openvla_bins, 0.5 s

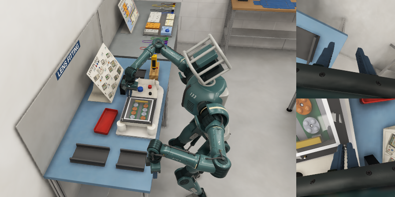R -135 -24 1864, -8 72 69, -98 -17 6, 8. L 33 377 1341, 1 73 69, 8 69 -72, 50. Base. Camera 1364, -2 -73 -68

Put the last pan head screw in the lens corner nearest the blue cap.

132 128 127 128 128 128 0 128 128 128 128 128 128 115 128 128 128
